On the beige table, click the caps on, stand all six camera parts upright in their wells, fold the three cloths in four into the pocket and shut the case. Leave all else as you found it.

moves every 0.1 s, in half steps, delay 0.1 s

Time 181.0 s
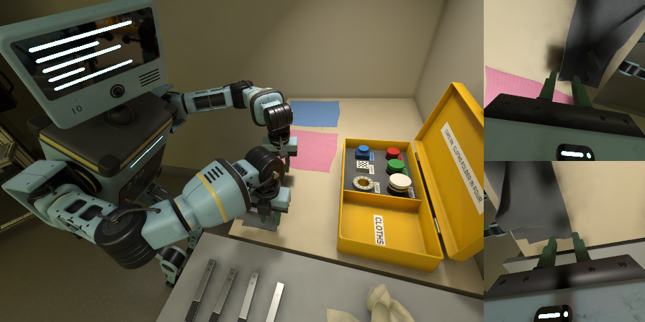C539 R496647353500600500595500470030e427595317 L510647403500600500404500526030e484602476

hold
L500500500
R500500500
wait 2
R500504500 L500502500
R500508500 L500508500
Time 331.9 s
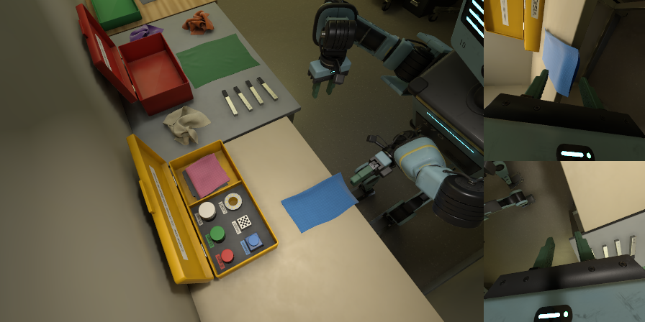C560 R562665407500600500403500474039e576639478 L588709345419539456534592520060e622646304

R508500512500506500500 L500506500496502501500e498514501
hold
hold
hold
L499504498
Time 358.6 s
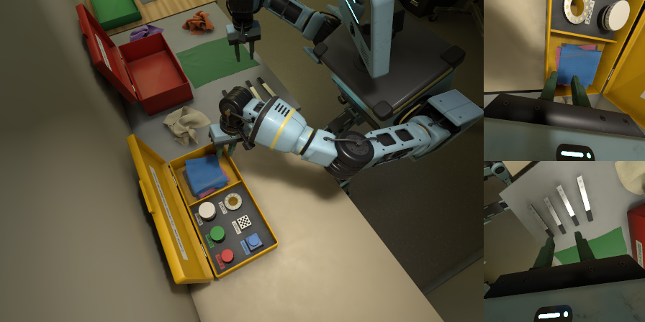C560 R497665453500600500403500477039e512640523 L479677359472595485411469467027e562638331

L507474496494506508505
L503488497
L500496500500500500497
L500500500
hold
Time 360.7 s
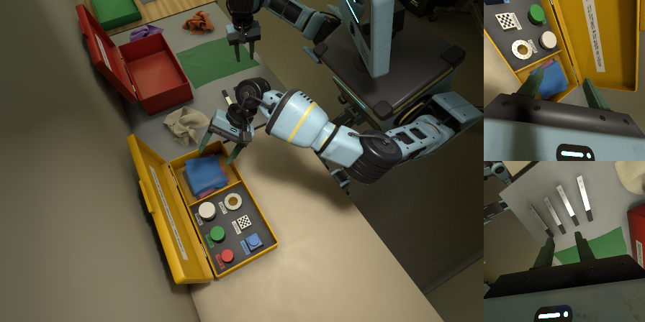C560 R497665453500600500403500477039e512640523 L473656343444575464417451526076e570629324

L486470473477522507500
L484470474477520507505
L482474474475520507500e512490490
L479476471475518506505e512490492
L474478470475518506500
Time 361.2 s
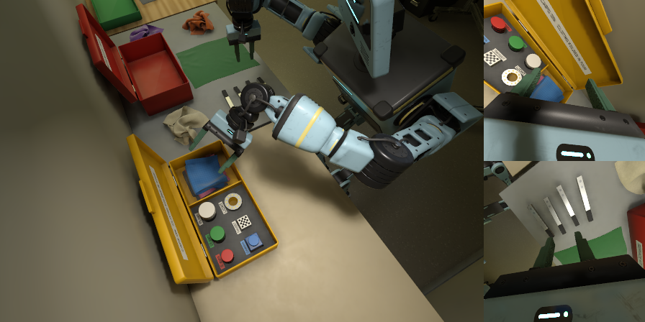C560 R497665453500600500403500477039e512640523 L469648336432562461428454552092e573626320

L472482469473516506505
L469486466470514505500
L465486467471514502505
L465486467471514502500
L465486467470514505505
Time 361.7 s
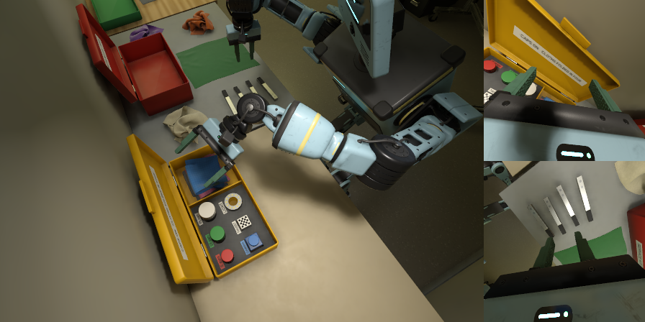C560 R497665453500600500403500477039e512640523 L460644327424549457439469573102e572628321

L465486467470514505500e495502506
L465486469472514504500
L467484468472512504500
L470488469474512504500
L474490475478510503500
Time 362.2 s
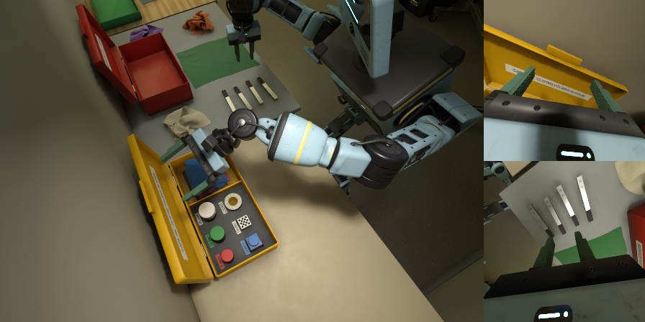C560 R497665453500600500403500477039e512640523 L450640318417533456450489586107e570630322

L478492482482508501500
L484494488486506502500
L491496492492504502500
hold
L499500498
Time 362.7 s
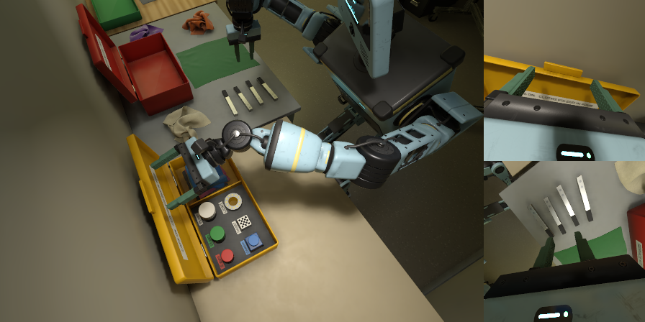C560 R497665453500600500403500477039e512640523 L446638314414526457455500589107e569632323

hold
hold
L498500499
L495502497
L488504495
L483504493
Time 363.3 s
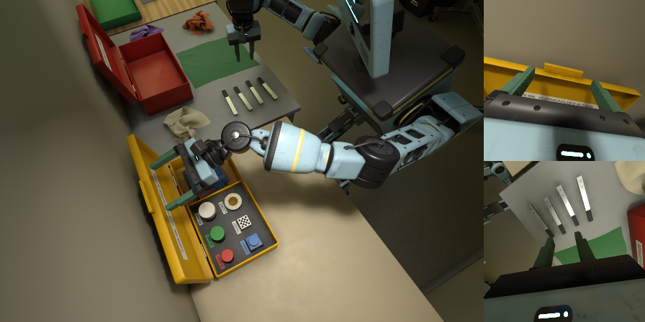C560 R497665453500600500403500477039e512640523 L445638313414526457455499589107e568632324

L481506493
L481506491
L481504491
L480504489
L481506491
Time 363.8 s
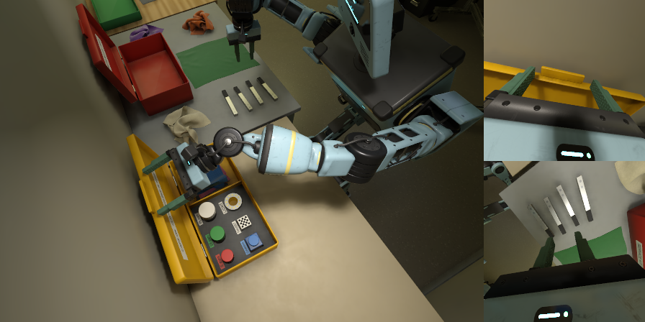C560 R497665453500600500403500477039e512640523 L440640311414527457455499589107e563636330

L483506493
L488504493
L493502496
hold
hold
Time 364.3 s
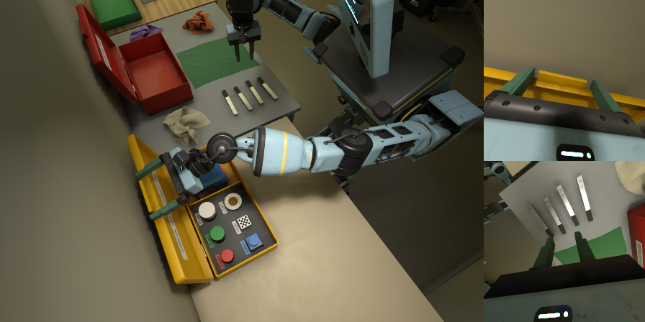C560 R497665453500600500403500477039e512640523 L436641309414527457455499589107e560639336

hold
L499500498498500501497
hold
L500500500500500500497
hold
L500500500500500500497
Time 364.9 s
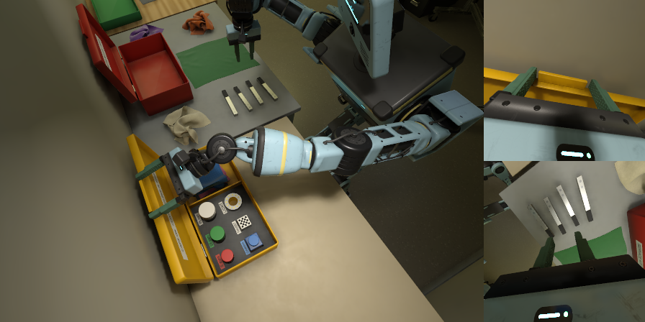C560 R497665453500600500403500477039e512640523 L436641309414526457455500589101e560639335

L500500500
L500500500500500500497
hold
L500500500500500500497
hold
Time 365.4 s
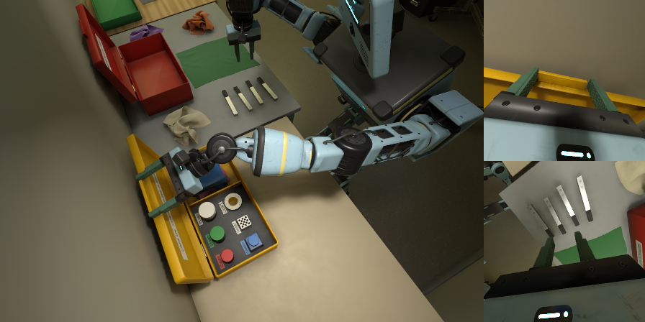C560 R497665453500600500403500477039e512640523 L436641309414526457455500589092e560639335

L501500502500500500497
hold
L499500502500500500497
hold
hold
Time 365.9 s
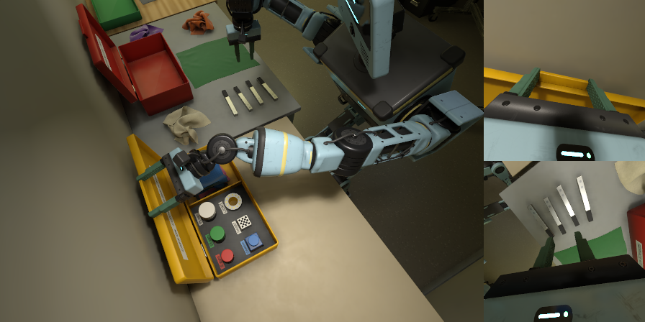C560 R497665453500600500403500477039e512640523 L436641309414526457455500589090e560639335

L499500504
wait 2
L504498505
L509498510
L519496513501500498500e520478471
L526494517e526468467
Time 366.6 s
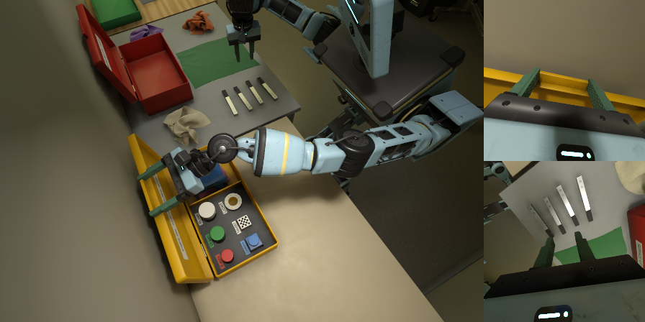C560 R497665453500600500403500477039e512640523 L438641309414526457455500589090e562637331

L531494520501500498500e528474462
L534494521e529478464
L534496521501500498500e527476471
L534498521
L534498521501498498500
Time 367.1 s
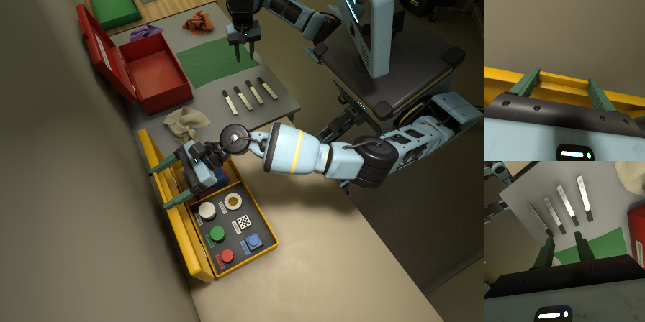C560 R497665453500600500403500477039e512640523 L447639314414528458456500590090e570630321

L534500521
L534500521503500497500
L534502521
L534504521501500498500
L534504521
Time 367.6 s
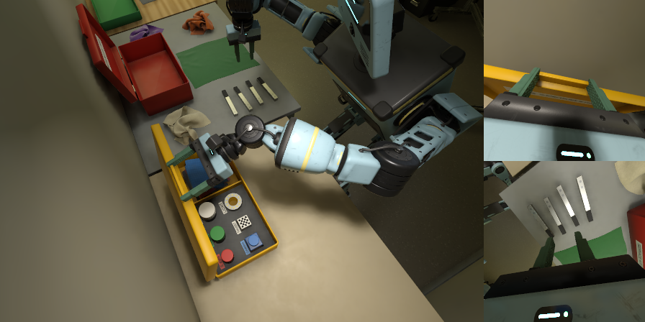C560 R497665452500600500403500477039e512640523 L456640318414530458456500590090e577627315

L531506520501498498500e521486487
L531506520503500497500e518484490
L534508521
L534510521501500498500
L531510520
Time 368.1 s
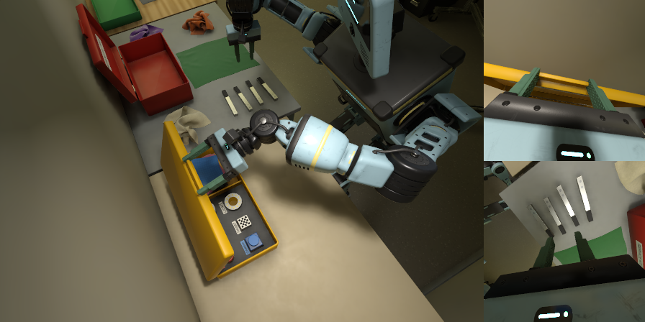C560 R497665453500600500403500477039e512640523 L465642323415532458456500590090e582625311

L531510520501498498500
L531512520
L531514520501500498500e509514483
L529514520e507516483
L529516519501500498500
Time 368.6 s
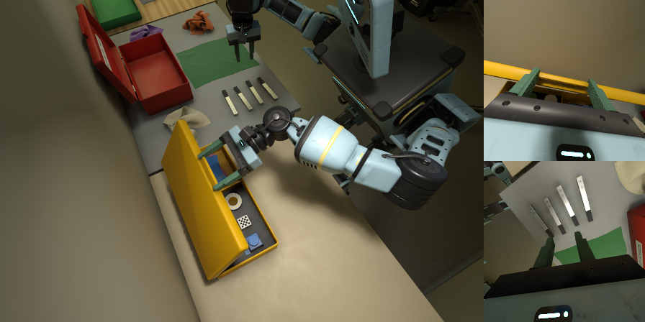C560 R497665452500600500403500477039e512640523 L474647327416534458455500589090e585627307

L527516519
L524516518501500498500
L519510515
L512504511
L507500508
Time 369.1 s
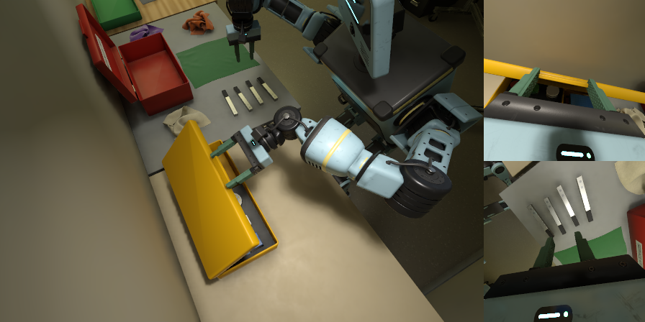C560 R497665452500600500403500477039e512640523 L480652330416535458455500590090e586628305

hold
hold
hold
L504498507
L509502510
L517510514501500498500
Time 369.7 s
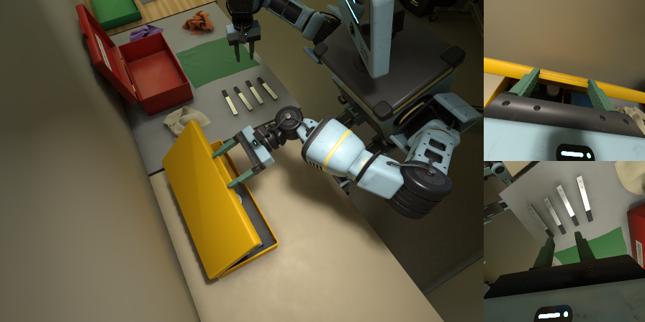C560 R497665452500600500403500477039e512640523 L481652331416535458455500590090e587629304

L522516516
L524522518e503502497
L524524518501500498500e503500497
L524526518e501502498
L524528518
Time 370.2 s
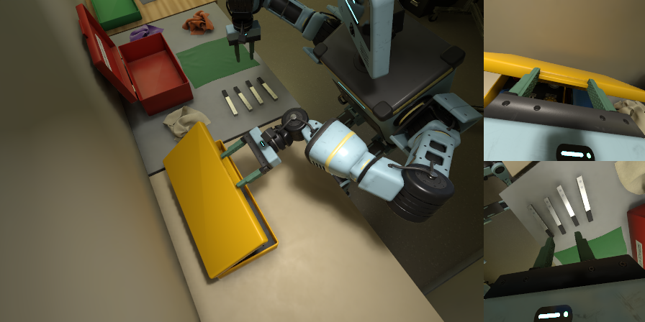C560 R497665452500600500403500477039e512639523 L487659334417537459455500590090e588630303

L524530518501500498500
L522530516
L519530515501500498500
L519532515
L519534515501500498500e494508502
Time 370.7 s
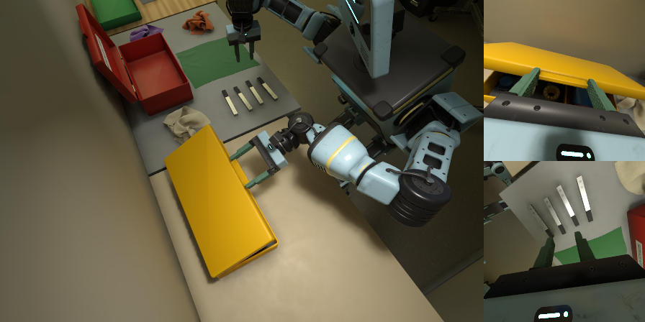C560 R497665452500600500403500477039e512640523 L492668336417539459456499590090e588634301

L517534514501500496500e494508502
L514534512e492510502
L514536512
L512534511501500498500
L512534511
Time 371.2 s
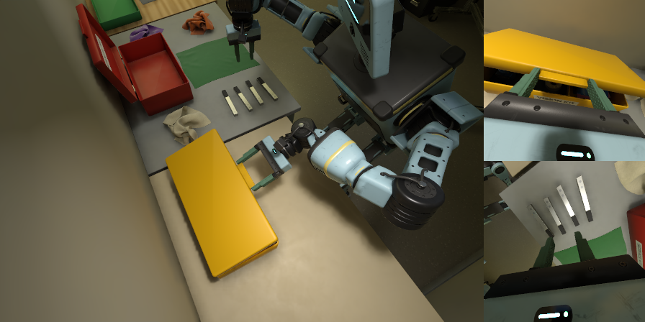C560 R497665452500600500403500477039e512640523 L496678338418540460456500590090e586638301

L509530510
L507524508
L505518509501500498500e493506504
L504516507e493500506
L504514507
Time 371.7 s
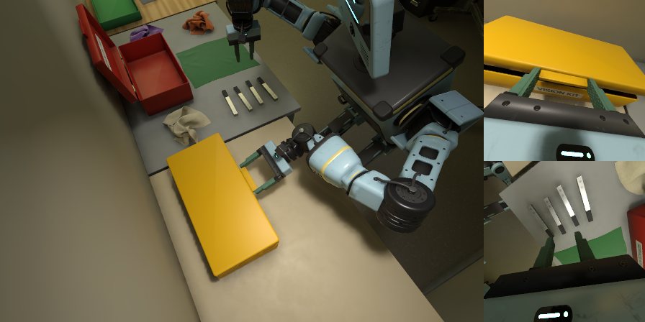C560 R497665452500600500403500477039e512640523 L498686339419542460456500590090e585641301

L504514507
L502510508
L502506508
hold
hold
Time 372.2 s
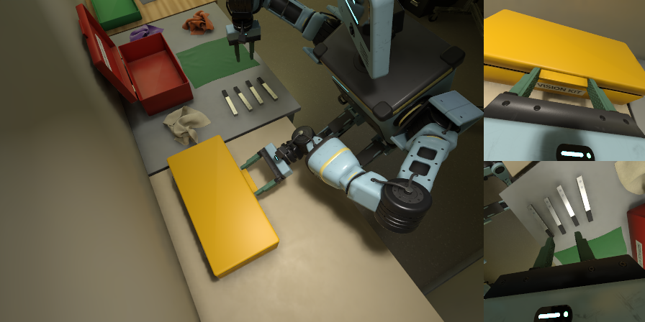C560 R497665452500600500403500477039e512640523 L498689339419542460456500590090e585643301

hold
L502500506
hold
L502502506
L502504506
L500506506
L500504506
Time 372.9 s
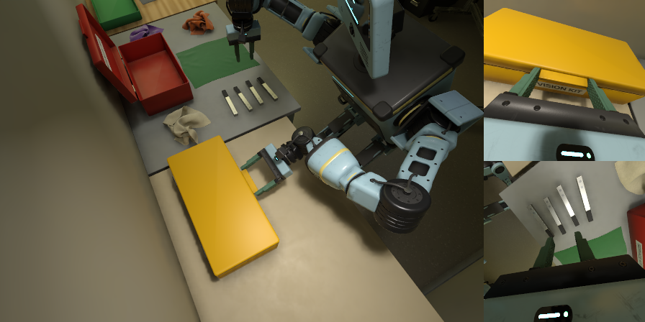C560 R497665452500600500403500477039e512640523 L498690339419542460456500590090e584643301

L500502506
L499502504
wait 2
L499504504502500499505
hold
L499502504
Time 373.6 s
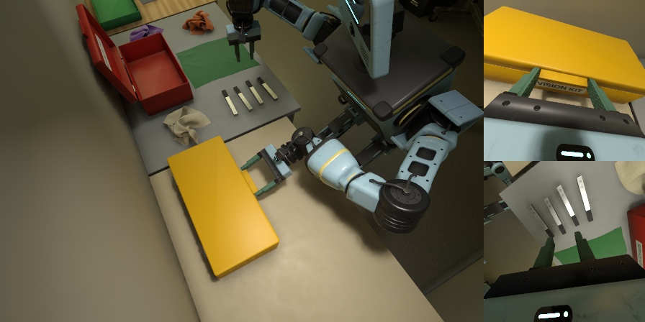C560 R497665453500600500403500477039e512640523 L498691340419542460456499590095e584644301

L500498500500498500500
L500498500500500500505
L500498500500500500500
hold
hold
L498500501500500500506
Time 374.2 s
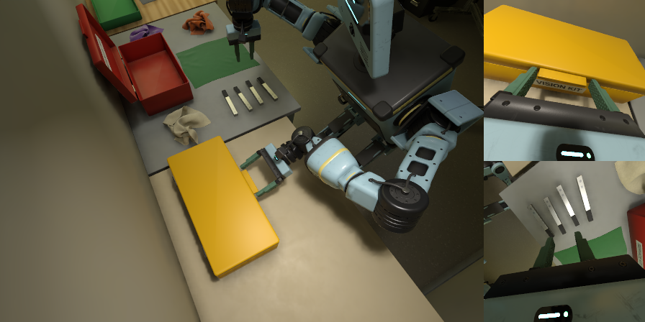C560 R497665453500600500403500477039e512640523 L498690340419543460455499590100e584644301

hold
L500500500
hold
L499500498500500500504
L500498500
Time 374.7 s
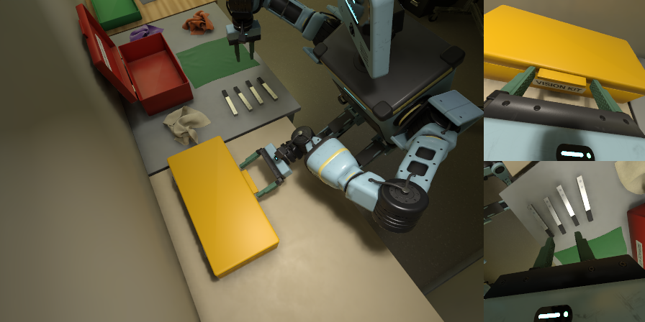C560 R497665453500600500403500477039e512640523 L498690340419543460456499590110e584644301

L504496501
L510494505
L517490509
L525486513e504484501
L529482514501500498500e508476500
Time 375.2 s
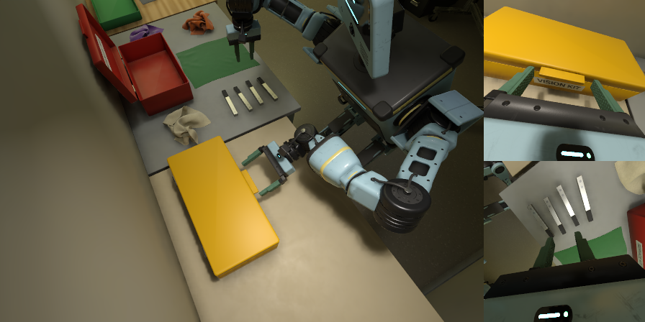C560 R497665453500600500403500477039e512640523 L502688342419542460456499590110e585642301

L531478514502500493500
L533468511505500488500
L530460510507500483500
L530454508511500480500
L529450506512500478500
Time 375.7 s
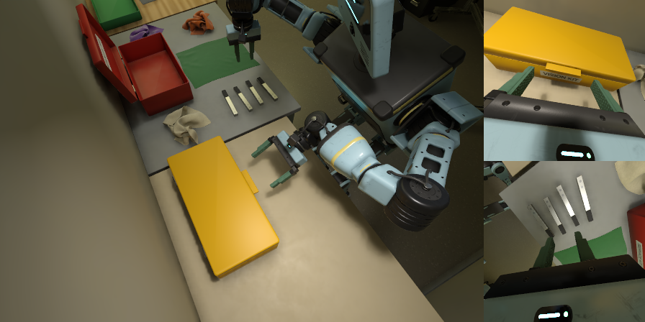C560 R497665453500600500403500477039e512640523 L510678345425554463456500590110e590634299

L526450505512498478500e525460501
L525454507512498478500e519470501
L523462506509500481500e511490497
L516474504507502488500e505502496
L509486502504500493500e501504498
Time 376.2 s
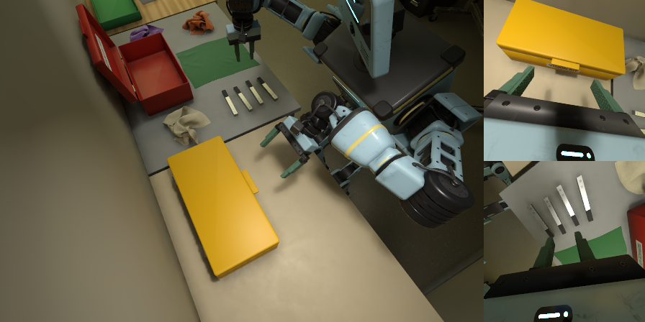C560 R497665453500600500403500477039e512640523 L517667346436570469456499590110e594629299

hold
hold
hold
hold
hold
